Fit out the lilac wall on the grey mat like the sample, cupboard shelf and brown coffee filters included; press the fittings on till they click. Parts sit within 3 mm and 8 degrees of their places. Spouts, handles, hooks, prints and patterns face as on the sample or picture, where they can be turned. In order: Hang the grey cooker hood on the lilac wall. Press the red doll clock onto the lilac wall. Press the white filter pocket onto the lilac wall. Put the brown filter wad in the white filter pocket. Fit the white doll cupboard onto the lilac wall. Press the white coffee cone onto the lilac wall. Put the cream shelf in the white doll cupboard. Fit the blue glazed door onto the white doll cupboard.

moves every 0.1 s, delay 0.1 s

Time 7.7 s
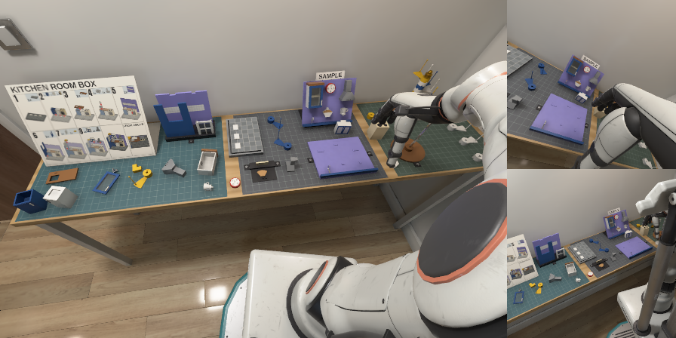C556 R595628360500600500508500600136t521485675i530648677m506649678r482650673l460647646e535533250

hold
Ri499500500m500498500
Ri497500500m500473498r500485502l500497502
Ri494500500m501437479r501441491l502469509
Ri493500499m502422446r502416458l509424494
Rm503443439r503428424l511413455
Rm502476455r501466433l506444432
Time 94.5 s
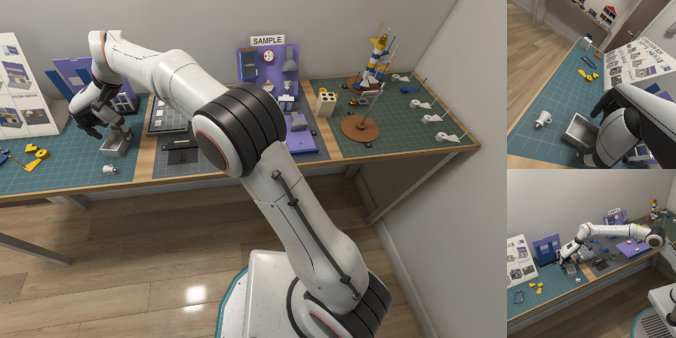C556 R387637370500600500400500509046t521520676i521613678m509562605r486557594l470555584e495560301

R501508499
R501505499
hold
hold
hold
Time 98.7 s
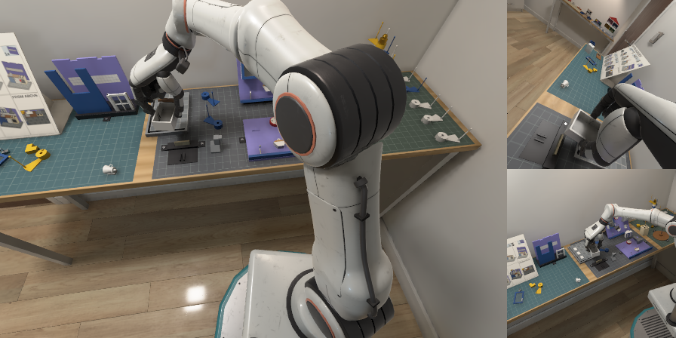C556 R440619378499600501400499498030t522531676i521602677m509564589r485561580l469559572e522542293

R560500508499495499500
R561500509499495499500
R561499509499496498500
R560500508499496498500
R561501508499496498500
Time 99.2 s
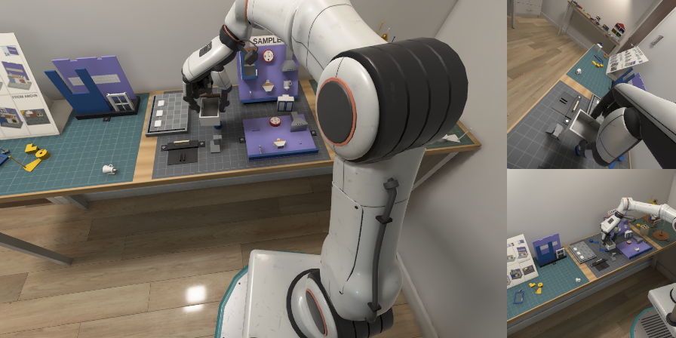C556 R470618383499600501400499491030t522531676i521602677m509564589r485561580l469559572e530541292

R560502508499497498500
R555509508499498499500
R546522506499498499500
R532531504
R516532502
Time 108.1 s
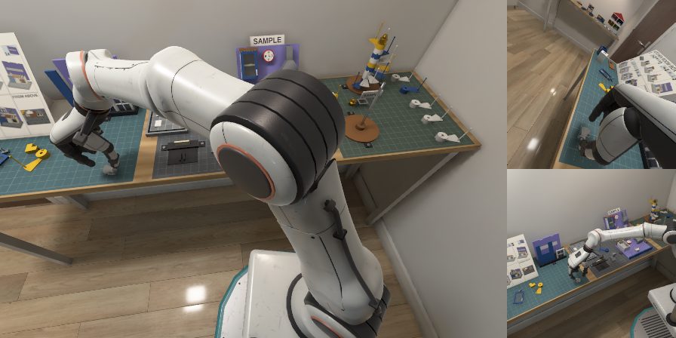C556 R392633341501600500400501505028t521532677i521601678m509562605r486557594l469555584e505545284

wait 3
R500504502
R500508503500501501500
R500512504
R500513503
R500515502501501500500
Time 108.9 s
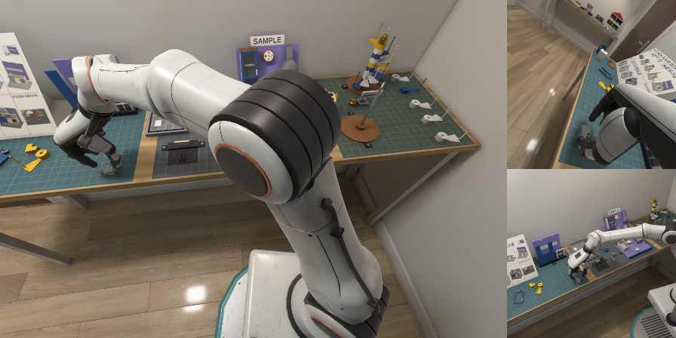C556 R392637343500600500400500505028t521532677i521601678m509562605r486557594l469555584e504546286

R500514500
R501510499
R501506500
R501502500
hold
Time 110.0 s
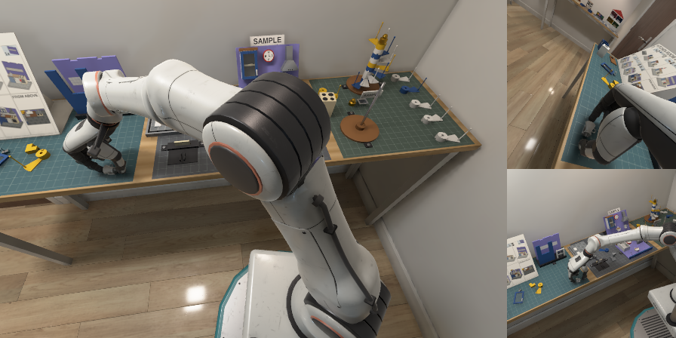C556 R392643343500600501400500506024t521534677i522598678m509562605r486557594l469555584e503547286

Rt500504500i500494500
Rt500504500i500494500
Rt500504500i500493500
Rt500505500i501493500
Rt500505500i501493500
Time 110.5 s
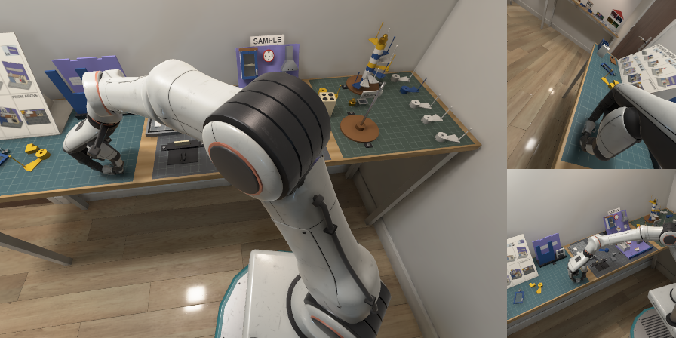C556 R392643343500600501400500506013t522541677i522589679m509562605r486557594l469555584e503547286

Rt499501499i500497499
Rt500505498i500494497m500500499r500500499l501501499
Rt501510497i501490496m500499495r500500496l501501496
Rt502513497i502489497
Ri501491498m500500495r500500496l501501496
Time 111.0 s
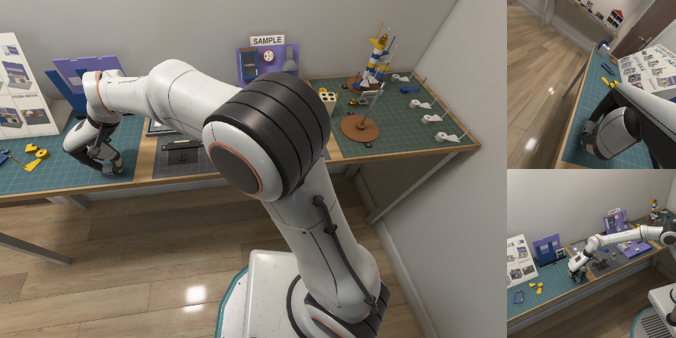C556 R392643343500600501400500506010t521542676i522584677m509562604r486557592l470556583e503547286

Rm500500495r500500496l501501496
Rr500500496
Rm500500496r500501496l500501497
R501498499m500500496r500501496l500501497
R501491499
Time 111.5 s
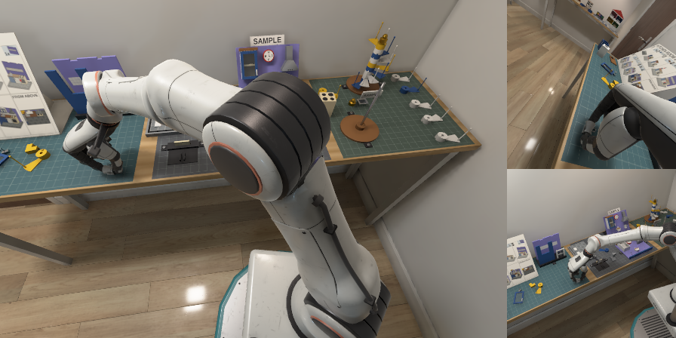C556 R392643343500600501400500506009t522543677i522584678m509562597r486557586l470557577e503547286

R502481500m500500496r499501496l500501497
R506465501m500501496l500501497
R514456502
R531457506500503500500m500501497r500502498l500501499
R547467509499507500500
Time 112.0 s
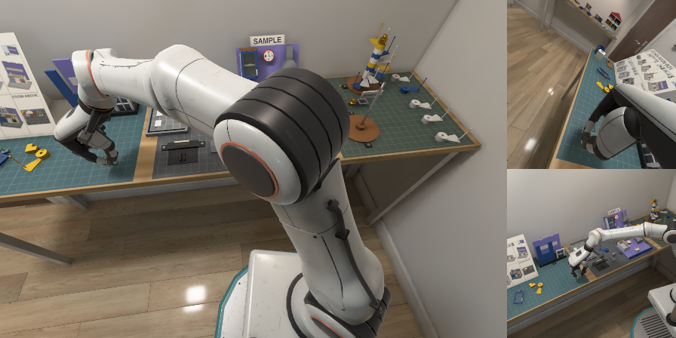C556 R394630344500600501400500506009t522543677i522584678m510563591r486558581l469559573e508544284

R556482510499510500500
R561493511499513499500
R562500511499515499500
R562500511500517499500
R563500511500519498500
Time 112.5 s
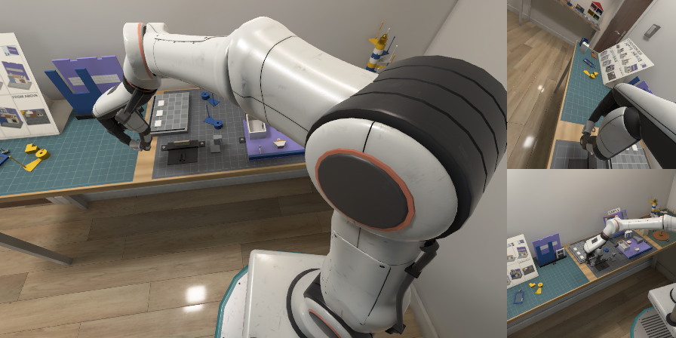C556 R423621350498600500404498527010t522543677i522584678m510563589r486560580l469560572e527535272

R562500511500519498500
R562500511500520498500
R564500511500522498500
R564500512500523498500
R562500511500522498500
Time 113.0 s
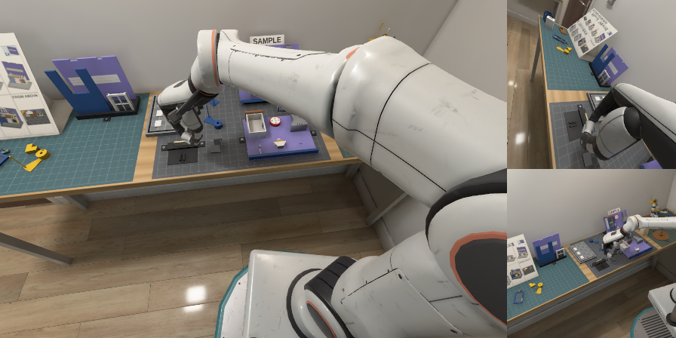C556 R460621357498600500423498564010t522543677i522584678m510563589r486560580l469560572e544533253

R563500512500522497500
R563500512500521497500
R562501512500520498500
R564500512500520498500
R563500511500519497500
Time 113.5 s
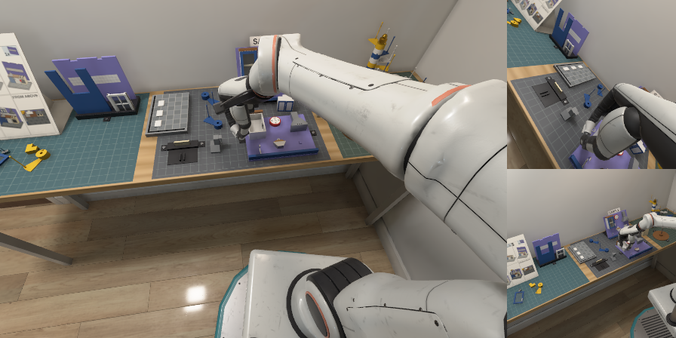C556 R491621363498600500451499587010t522543677i522584678m510563589r486560580l469560572e546534242

R563501511500517497500
R564501511500515498500
R562504511499513498500
R554515510499510498500
R545526509500507498500
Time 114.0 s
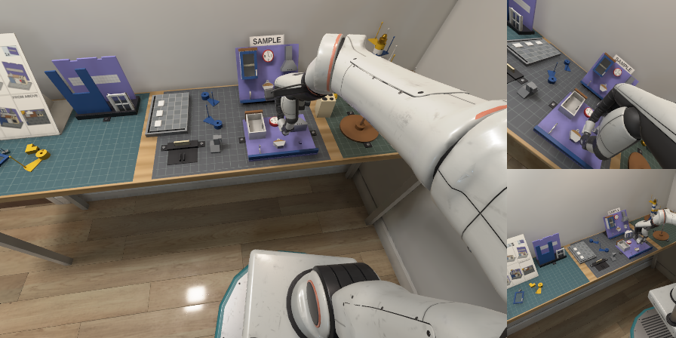C556 R527622370498600499481500598010t522543677i522584678m510563589r486560580l469560572e541534239

R528532505
R514532501
R505525500
R502516500
R501508499
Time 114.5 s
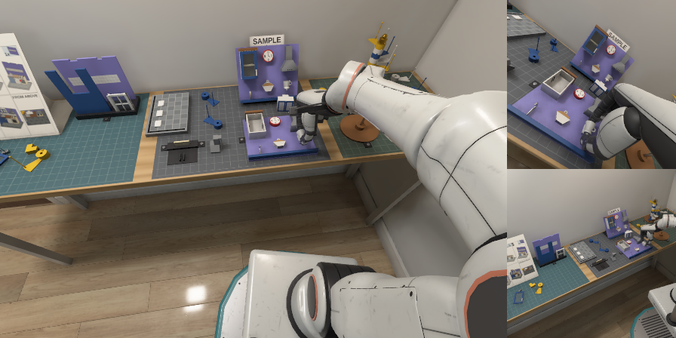C556 R537636372499600499485501599010t522543677i522584678m510563589r486560580l469560572e540533245

hold
hold
hold
R500500500500501500500
R500501501499501499500
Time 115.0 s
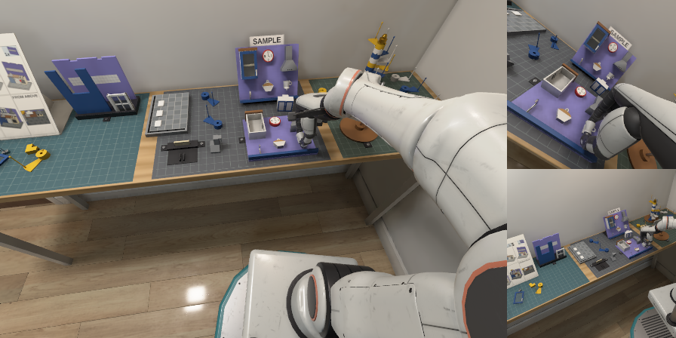C556 R538639371500600500485500599010t522543677i522584678m510563589r486560580l469560572e540533245

R500502502498502498500
R500503503498502498500
R500504502498502498500
R500504501498502498500
R501504500
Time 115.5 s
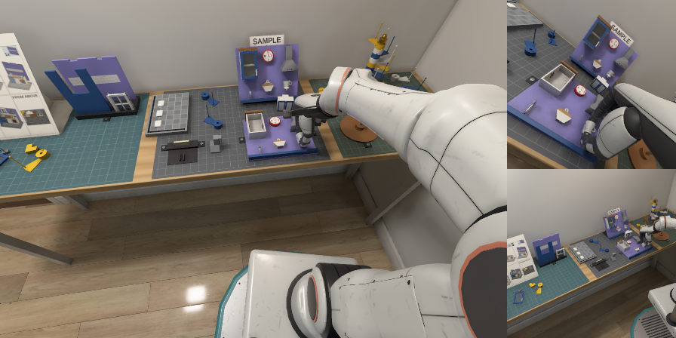C556 R537640372503600496489504599010t522543677i522584678m510563589r486560580l469560572e541533249

R501505499
R500505499
R500506499
R500507499
R500508499
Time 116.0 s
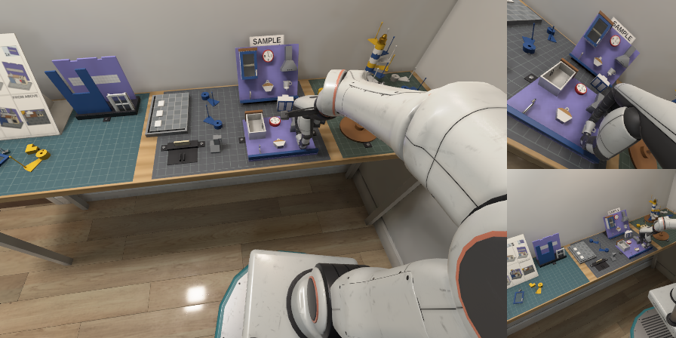C556 R538642373504600496490504599010t522542677i522583678m510563589r486560580l469560572e541533249

R500500500500500500500
Rt503513497i501494498m500501500r499501499
hold
hold
hold
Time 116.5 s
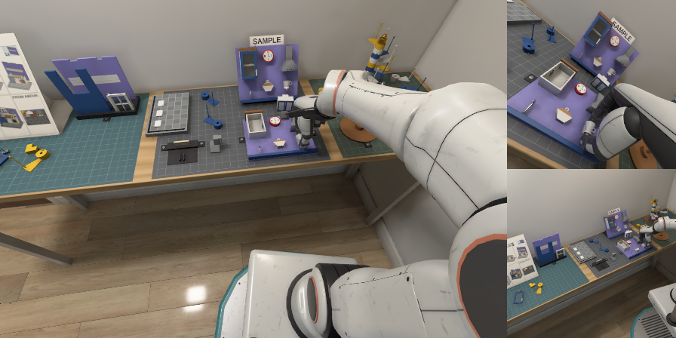C556 R538642373504600496490504599011t522542677i522583677m510564589r485561579l469560572e541533249

hold
R500500500
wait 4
Rt501506499i500497500
Rt500499500i500501500
hold
Rt500498500i500502500
Rt500498500i499503500
Rt500497500i499504500r501500500l499500500
Ri499505500
hold
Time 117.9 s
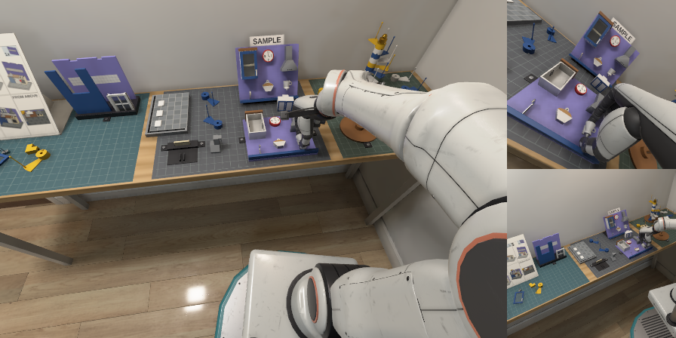C556 R538642373504600496490504599017t522538677i522588677m510564589r486561579l468560572e541533249

Rt501499500i500503500
Rr499500500l501500500
R501496499t501498500i500502500
R501492499
R501485499i500499500
R500479500499500500500t500501500i500501500m500498504r500499502l501499502
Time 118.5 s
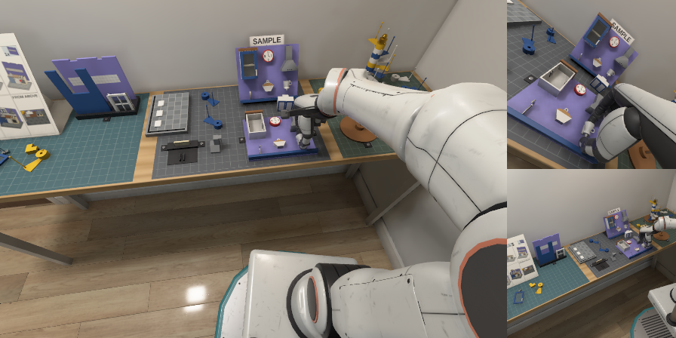C556 R538639372504600496490504599020t523536677i522591677m510564589r486560579l468560572e541533247

R500478500t499502500m500498506r500500504
R500484500i500501500m500499507r500500505
R500491500t499502500i500501501m499500507r500499505l501499504
Rm499500507r500499505l502496505
Ri500501500m499500507r500500505l501498507
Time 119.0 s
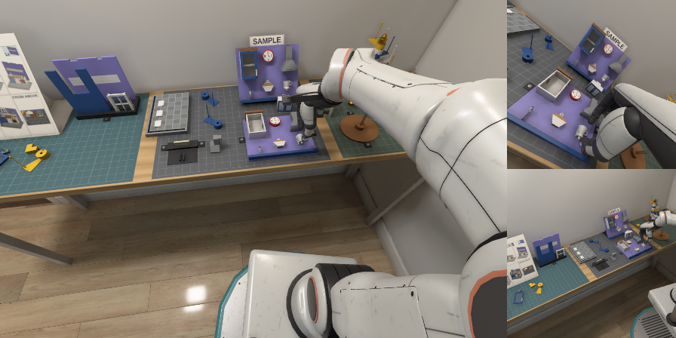C556 R538631373504600496490505599018t522538677i522593678m510562596r486560584l469558575e541533245

Rm500499505r500500503l500500504
Ri499500500m500500503r500500503l500501504
Rm500500503r500500503
R501498499t500504500i500498500r500498504l501499503
R500490500t499505500i500494500
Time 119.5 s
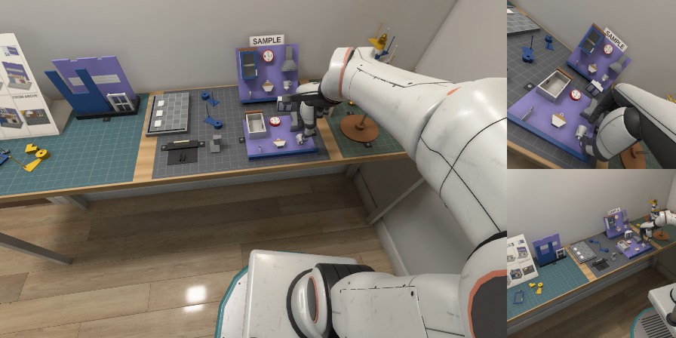C556 R538631373504600495490505599017t522539677i521594678m509561604r486559591l469556583e541533245

R495482500i500494500
R478480499t500504500i500494500
R460483498500499500500t500504500i500495500
R447490498501499501500t501500500i500498500
R440496498501499501500t501504499i501494499m500500499r500500499l500500499
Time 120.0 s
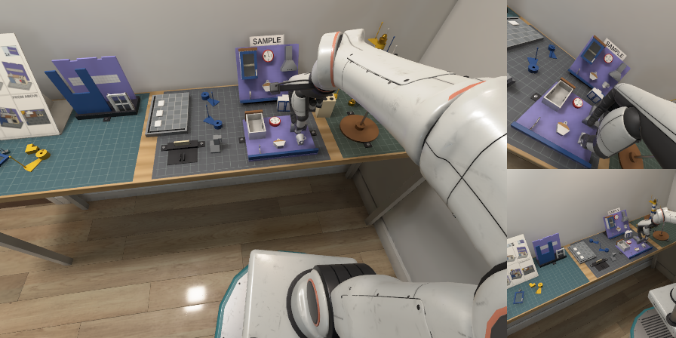C556 R528623372504600496490505599007t521545677i522587678m509562605r486557594l470556584e542534242

R437500497t500502500i500499500m500501500r500500501l501500500
R439500497501498502500t500503499i501496499r500500499
R437500497t500506498i501494498m500500497r500500497l501500497
R437500497501498503500t499500500i500501500m500500501r500500501l500500501
R437500498r500500501l500500501
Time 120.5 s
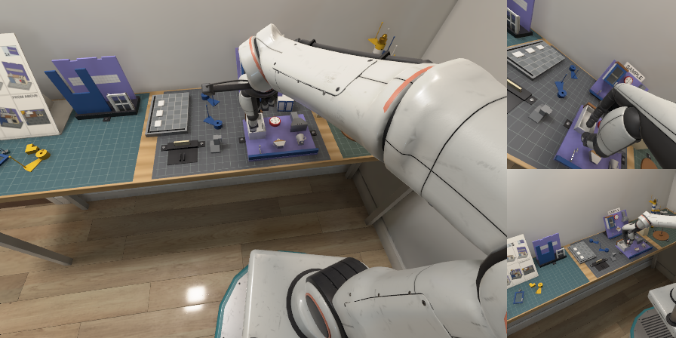C556 R495622371503600498488503599001t522550676i523581677m509562605r486557593l470556584e545533249

R438500498501499502500m500500502
R437500497501498502500t500499501
R440500497
R443500498501499502500
R448502498
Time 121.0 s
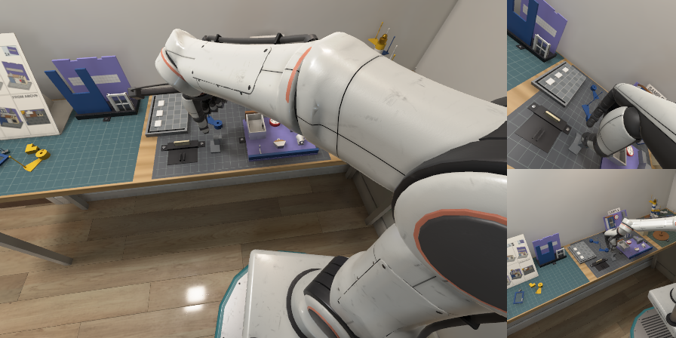C556 R460623370502600499485501599003t521548677i523584678m509562606r486557594l470556585e535533263

R460509498500499502500
R476517499500499502500
R489517499
R498512500
R502505500
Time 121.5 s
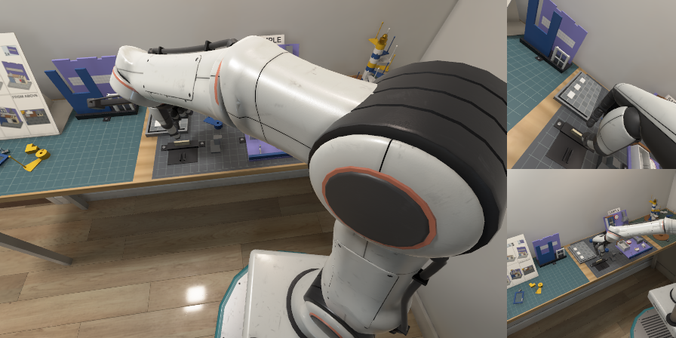C556 R441629369501600500484500599003t521548677i523584678m509562606r486557594l470556585e525535271

hold
hold
R501500500
R501503500
R501506501500501500500
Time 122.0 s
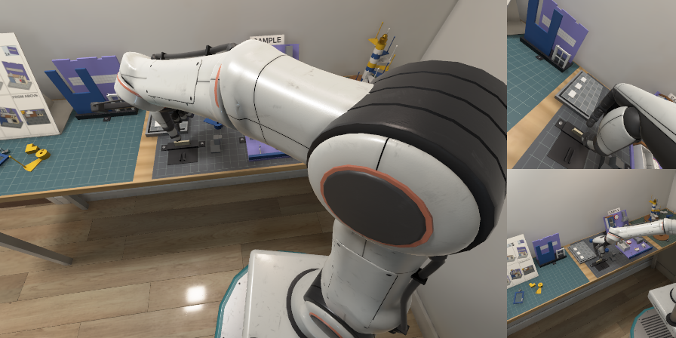C556 R441630369500600500484500599003t521548677i523584678m509562606r486557594l470556585e525535271

R501510502
R501513502500501500500
R501514501
R501512501501501501500
R501511500
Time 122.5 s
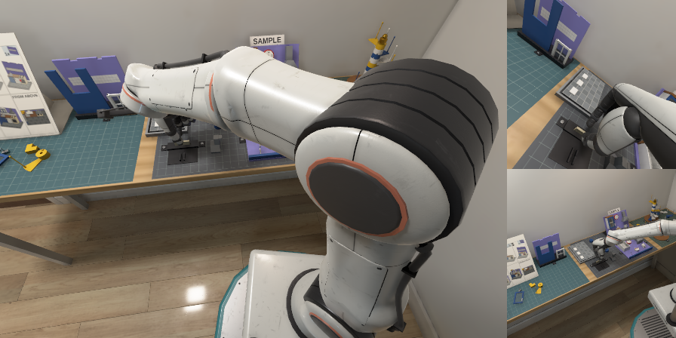C556 R441636370500600500486500599003t521548677i523584678m509562606r486557594l470556585e523536273

R501510499
R500507499
R501504500
R501502500
hold
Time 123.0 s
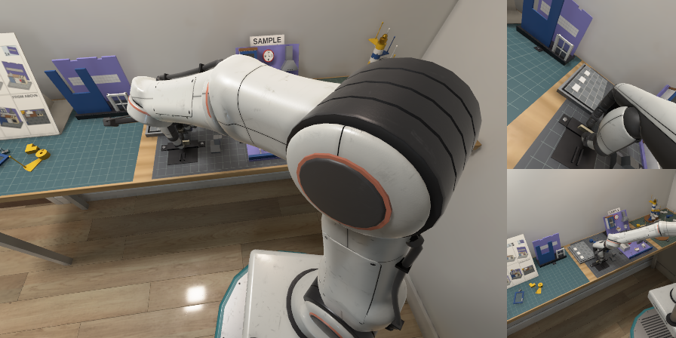C556 R441642370499600500486500599003t521548677i523584678m509562606r486557594l470556585e521537275

hold
hold
Rt500506500i500496500
hold
Rt500506500i500495500
Rt500506500i500495500
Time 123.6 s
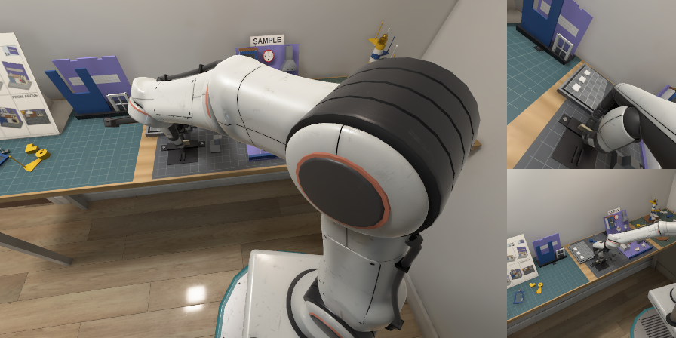C556 R441642370499600500486500599000t521553677i523580678m509562606r486557594l470556585e521537275

Rt500501499i500495500
Rt500500499i501495500
Rt501509497i501494498m500500499l500500499
Rt502521493i503484493m500500496r500500496l500501497
Rt504532488i505474487m500499495l501500496
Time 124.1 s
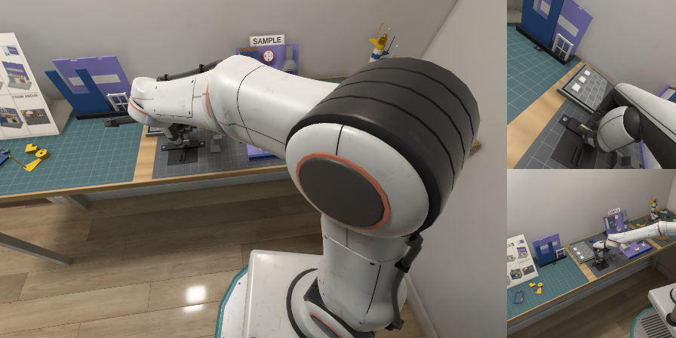C556 R441642370499600500486500599000t521553677i523577679m509562605r486557594l470556584e521537275

Rt504534487i506470486m500500495r500500496l501501496
R501499500500500500500m500500495r500500496l501501496
Rm500500496r500500496
Rt504533486m500500496r500501496l501501497
Rm500500496r500501496l500501497
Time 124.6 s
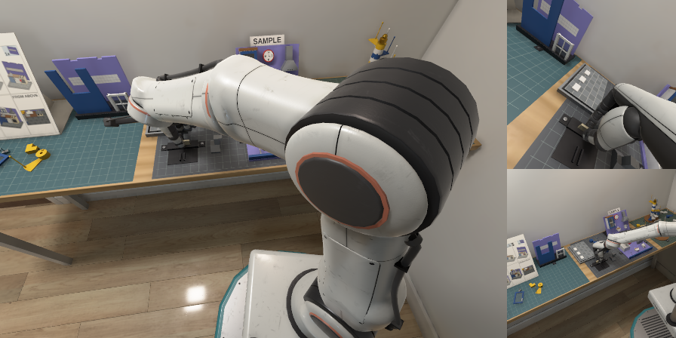C556 R441642370500600500486500599000t521555677i523578678m509562597r486557587l470557578e521537275

hold
R501495500m500500496r500501496l500501497
R501488500m500500496l500501497
R503475500
R507463501m500501497r499502498l500501498
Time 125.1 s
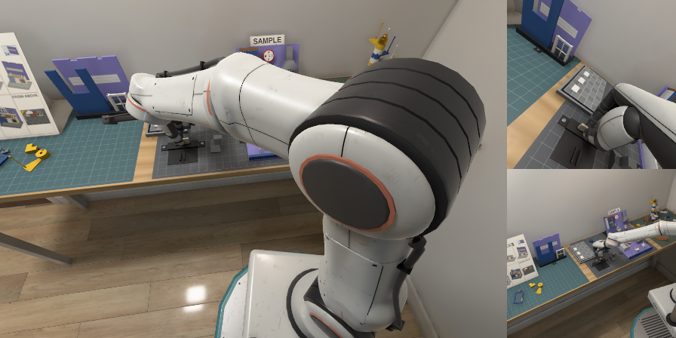C556 R441637370499600500486500599000t521557676i523576678m509562591r486559581l469559573e523536273

R517459504
R532462508
R544474512
R553486514
R555495515
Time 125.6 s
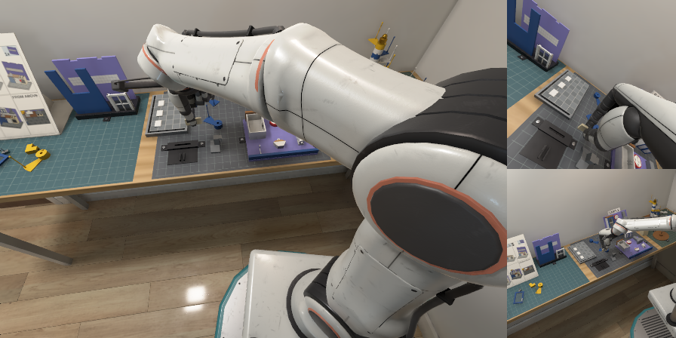C556 R456621375499600500486499599000t521557676i523576678m509563589r486560580l469560572e532534267

R556498515
R556500515
R555500515
R553501514
R550503513
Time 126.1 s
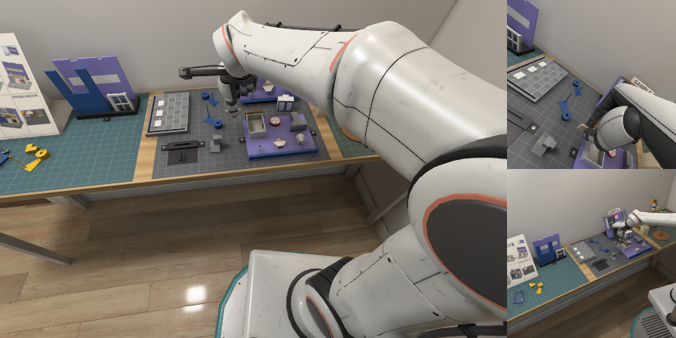C556 R489621384499600500486500599000t521557676i523576678m509563589r486560580l469560572e540533260

R538509510
R524517506
R512520502
R505516500
R501508500
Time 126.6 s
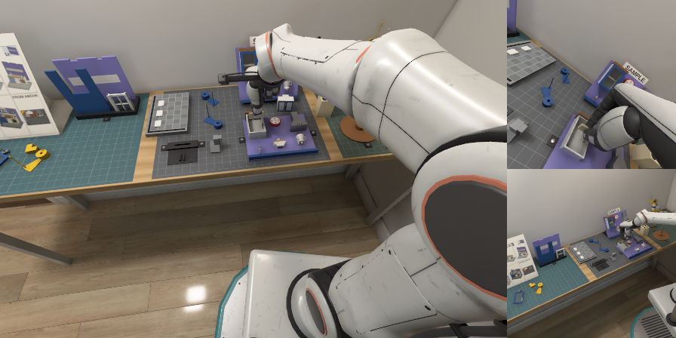C556 R501629387499600500486500599000t521557676i523576678m509563589r486560580l469560572e540533261

R500503499
hold
R500499499
hold
hold
R500501499502501500500
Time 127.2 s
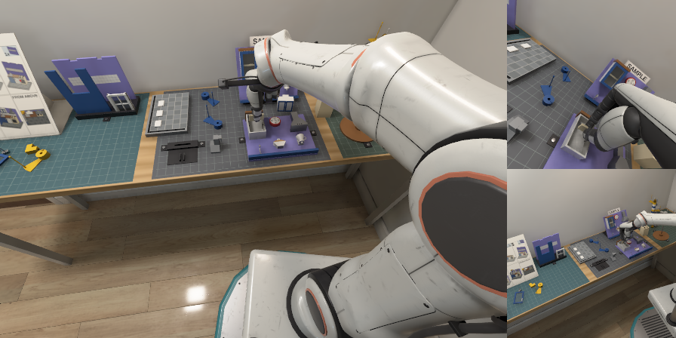C556 R501630387500600500486500599000t521557676i523576678m509563589r486560580l469560572e540533261

R500502498504502500500
R501503497506503500500
R500503497506504500500
R499503497505503500500
R499502498504502500500
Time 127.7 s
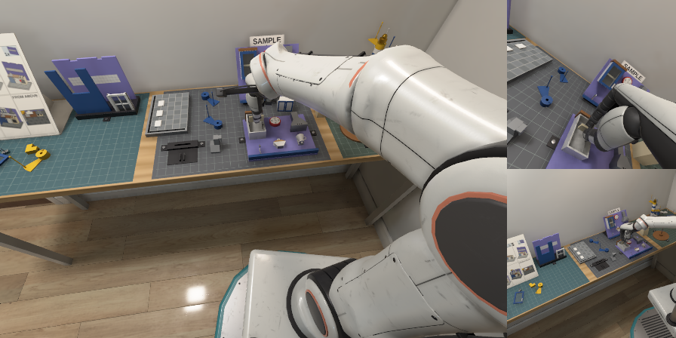C556 R501631387500600508491492599000t521557676i523576678m509563589r486560580l469560572e540533258

hold
hold
hold
hold
R501500499
R501501499499501499500
